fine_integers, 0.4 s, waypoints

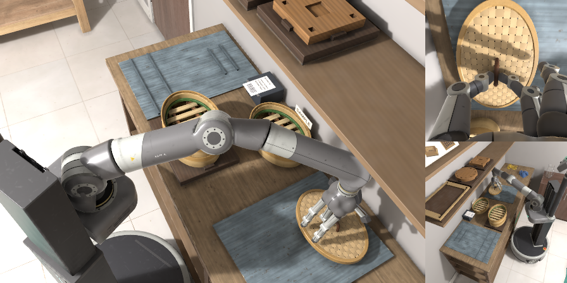R 490 -618 902, 0 -1 -100, -90 43 0, 5, tips 0 -15 176, 30 95 176, 0 13 178, -30 94 176. Base. Camera -254 -688 2134, 49 37 -79, 60 -80 0
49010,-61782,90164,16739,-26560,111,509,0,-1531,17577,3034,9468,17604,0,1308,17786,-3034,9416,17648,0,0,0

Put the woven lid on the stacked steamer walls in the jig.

46997,-48893,98296,16641,-26657,45,0,0,-837,17289,3034,9429,17621,0,365,17369,-3034,9407,17656,3,1,0
